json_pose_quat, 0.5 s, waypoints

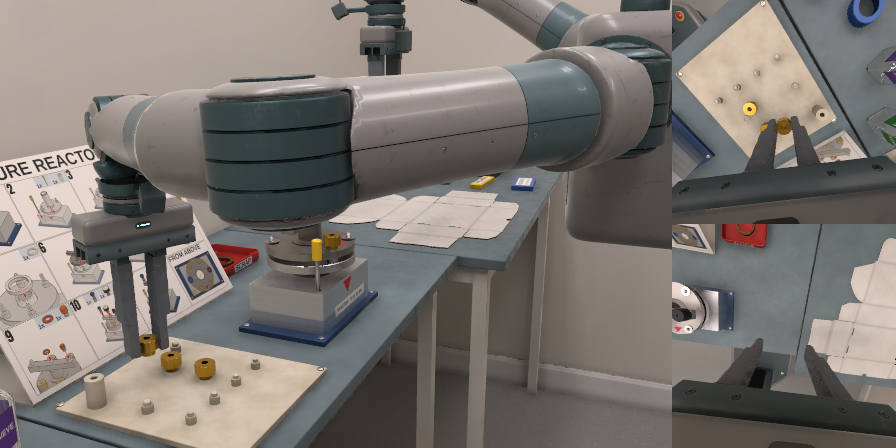R 473 -131 268, 0 0 -100, 0 -100 0, 70. L 564 451 66, 0 0 -100, 43 90 0, 24. Base. Camera 42 1028 414, 40 -88 -27, -91 -41 -2
{"right": {"position": [0.473, -0.131, 0.268], "rotation": [0.001, 1.000, 0.001, 0.001], "gripper": 0.070}, "left": {"position": [0.564, 0.451, 0.066], "rotation": [0.001, 0.222, 0.975, -0.001], "gripper": 0.024}, "base": [0.000, 0.000, 0.000]}

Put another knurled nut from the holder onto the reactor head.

{"right": {"position": [0.474, -0.132, 0.268]}, "left": {"position": [0.551, 0.328, 0.163], "rotation": [0.000, -0.141, 0.990, -0.002], "gripper": 0.000}}
